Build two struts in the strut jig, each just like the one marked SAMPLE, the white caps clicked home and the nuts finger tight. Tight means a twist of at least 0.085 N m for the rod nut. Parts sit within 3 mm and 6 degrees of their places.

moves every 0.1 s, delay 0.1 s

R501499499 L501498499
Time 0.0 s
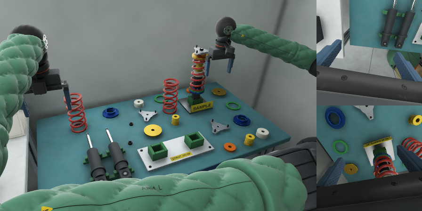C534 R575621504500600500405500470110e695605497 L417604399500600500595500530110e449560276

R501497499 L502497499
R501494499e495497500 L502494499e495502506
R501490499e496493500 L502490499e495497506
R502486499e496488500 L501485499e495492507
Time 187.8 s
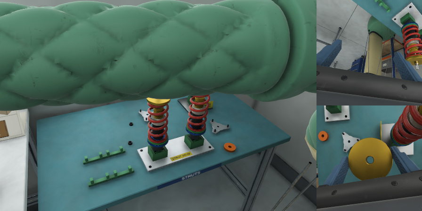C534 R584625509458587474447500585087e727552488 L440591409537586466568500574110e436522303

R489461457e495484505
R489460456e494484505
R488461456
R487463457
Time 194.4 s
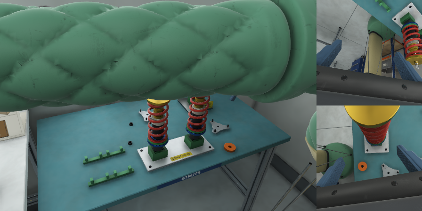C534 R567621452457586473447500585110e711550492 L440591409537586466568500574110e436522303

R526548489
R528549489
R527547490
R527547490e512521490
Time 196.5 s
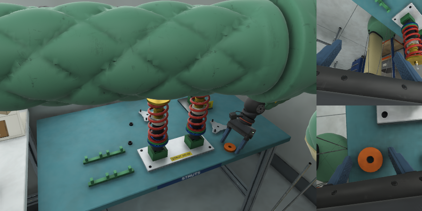C534 R583682441457586473446500584076e720583479 L440591409537586466568500574110e435522303

hold
hold
R501499500500500500460
R501499500500500500460
R501498499501500500460
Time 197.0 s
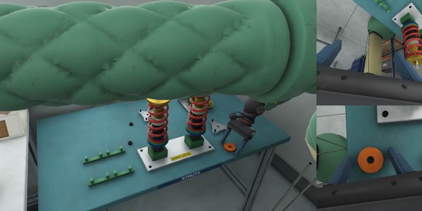C534 R583683441457586473447500585076e719583479 L440591409537586466568500574110e435522303

R501498499501500500460
R501499499500500500490
R501499500500500500490
R501499500500500500490
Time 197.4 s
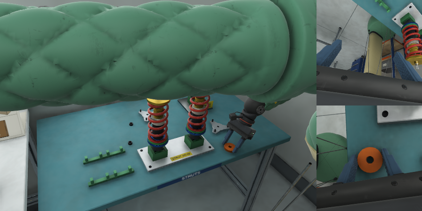C534 R583683441458587473447500585050e719583479 L440591409537586466568500574110e435522303

hold
hold
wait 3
R501487499
R500475500
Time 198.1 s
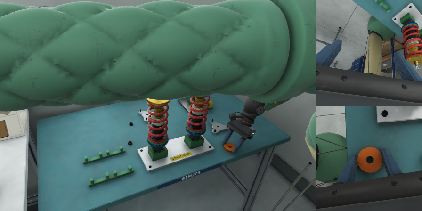C534 R583681441458587473447500585050e720582479 L440591409537586466568500574110e435522303

R498461503e499480510
R495452504e497474513
R492446508e495472513
R491447510e494472513
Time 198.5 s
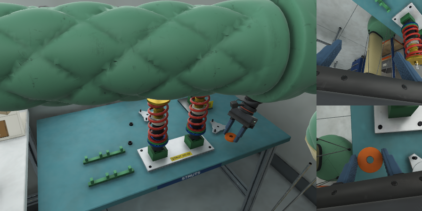C534 R582666443458587474447500585050e721576482 L440591409537586466568500574110e435522303

R490448511e493473512
R490448511e492473512
R490447512e492473511
R490446512e491473510
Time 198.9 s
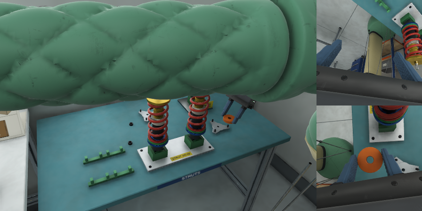C534 R577644448458587474447500585050e720564487 L440591409537586466568500574110e435522303

R490448511e491474509
R489447511e490473509
R488447510e489473509
R487449508e486476508
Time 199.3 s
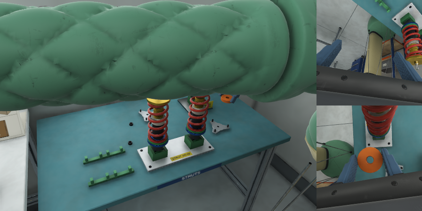C534 R572622453458587474447500585050e718552490 L440591409537586466568500574110e435522303

R483449506e481477508
R480450503e477478508
R474452499e471477509
R469457494e463482508
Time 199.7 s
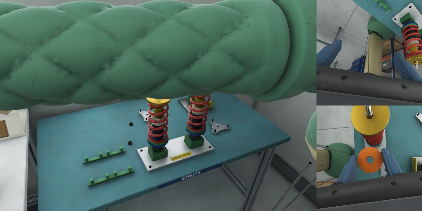C534 R564602455458587473447500585050e712541494 L440591409537586466568500574110e435522303

R463466485e453488507
R460478479e450492506
R465497477e453503503
R473509481500500501500e464508501
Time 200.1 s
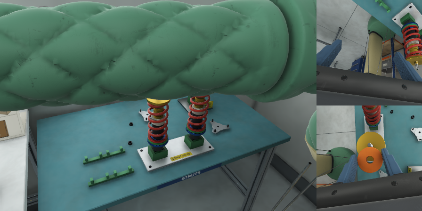C534 R548590449458587473447500584050e696534497 L440591409537586466568500574110e435522303

R487514489
R497511496
R502505499
R502501499
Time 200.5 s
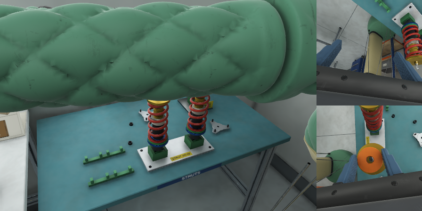C534 R543596446457586473446500584050e687537497 L440591409537586466568500574110e435522303

hold
hold
hold
hold
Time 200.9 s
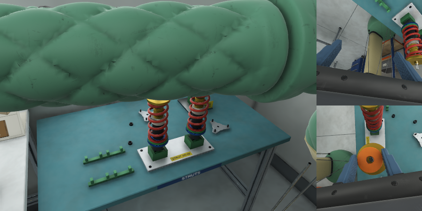C534 R543596445458586473446500584050e687537497 L440591409537586466568500574110e436522303

R502499500
R502501500499500500500
R502504500
R501505500
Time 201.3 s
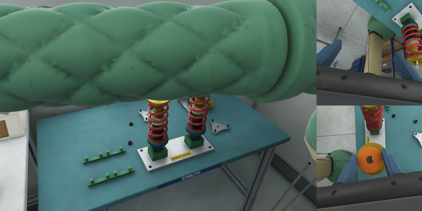C534 R543597446458586472446501584050e687537497 L440591409537586466568500574110e435522303

R501504500
R501504499
R502504499
R502505499
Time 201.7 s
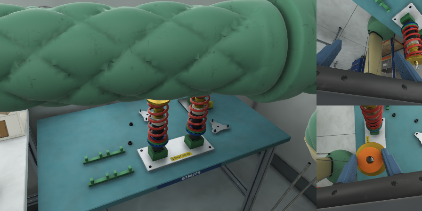C534 R543599446458586472446501584050e687539497 L440591409537586466568500574110e435522303

R502504499
R502504499
R501504499
R501505499
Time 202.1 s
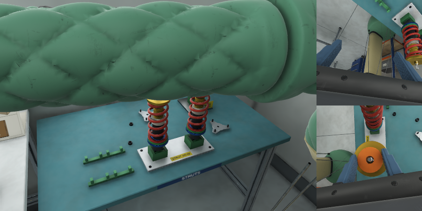C534 R543602446458586472446501584050e687540496 L440591409537586466568500574110e435522303

R501505499
R502504499
R501503499
R501504499
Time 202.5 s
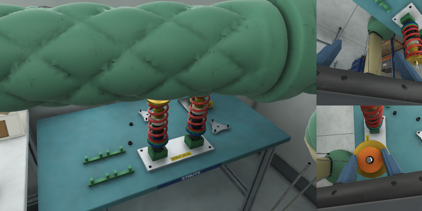C534 R543604446458586472446501584050e687542496 L440591409537586466568500574110e436522303

R501504499
R502504499
R502503499
hold
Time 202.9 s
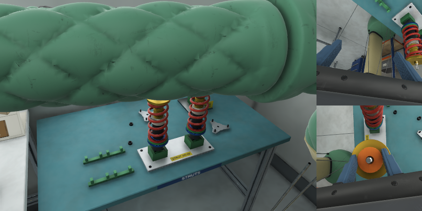C534 R543606446458586472446501584050e687543496 L440591409537586466568500574110e436522303

hold
R501499500500500500526
hold
hold
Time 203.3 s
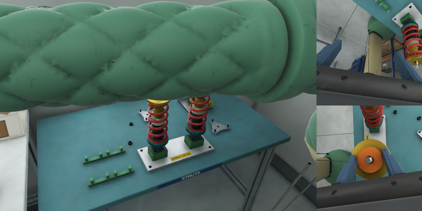C534 R543607446458586472446501584065e687544496 L440591409537586466568500574110e436522303

hold
hold
hold
R511495505
R522490513
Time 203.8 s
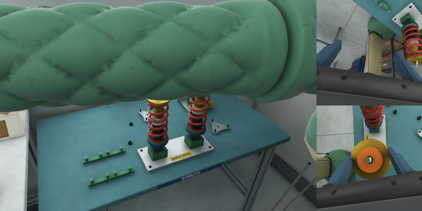C534 R543607446458586472446501584076e687544496 L440591409537586466568500574110e436522303

R535487523e534492499
R541487530500502500500e543491498
R539495540500505500500e543495496
R533506546500508500500
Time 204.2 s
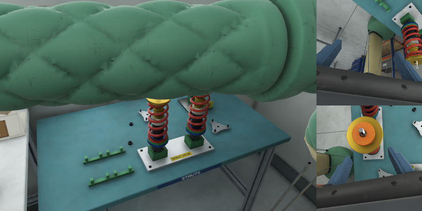C534 R557602457457586474448500586076e702540495 L440591409537586466568500574110e435522303

R526513550500510500500
R522517550500512500500
R521518551500512500500
R523518551501512500500e519507494
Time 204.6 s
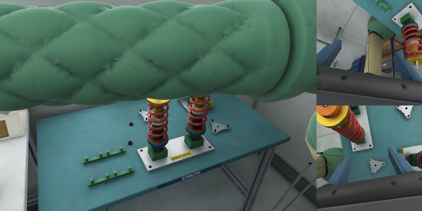C534 R567608478453586480462501592076e717542492 L440591409537586466568500574110e435522303

R523517550501512500500e515504495
R523517551501512500500
R522517551500512500500
R522518551500512500500
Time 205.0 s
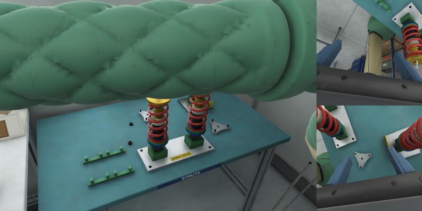C534 R577616499451586489478500598076e727544489 L440591409537586466568500574110e435522303

R519519551501512500500
R516520551501512500500e496508500
R512522552501513500500
R507525552500514500500
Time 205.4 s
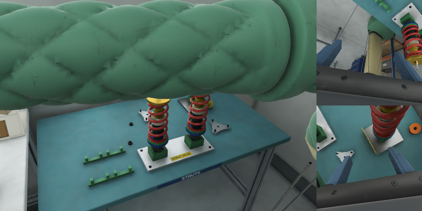C534 R584625521450586497495501600076e730547487 L440591409537586466568500574110e435522303

R500528551500515500500
R493528549501514500500
R485529545501514500500
R480531542501514500500e452517508
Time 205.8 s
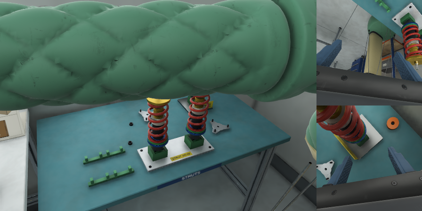C534 R582639545450586508518501598076e720554489 L440591409537586466568500574110e436522303

R474532539501514500500e445519507
R470531536501513500500
R466532532501513500500
R465530529501512500500
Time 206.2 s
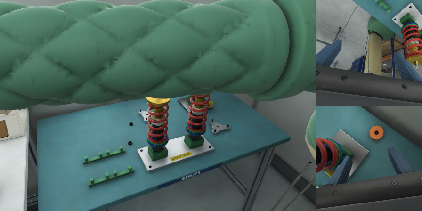C534 R572651559453587516534501594076e706560491 L440591409537586466568500574110e436522303

R469530523501510500500
R475531518501507500500
R483528511501504500500
R490523504501502500500
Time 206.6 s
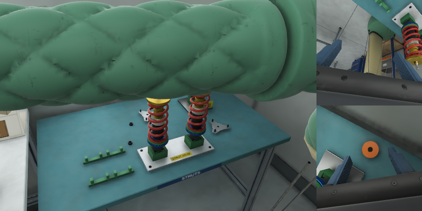C534 R560667570456587522546501589076e681570489 L440591409537586466568500574110e436522303

R496512501
R499504499
hold
hold
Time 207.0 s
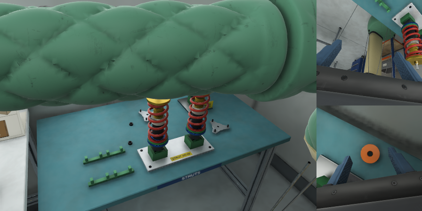C534 R558670570456587523546500589076e678573488 L440591409537586466568500574110e436522303

R497507499
R494517500
R493524500
R494524502
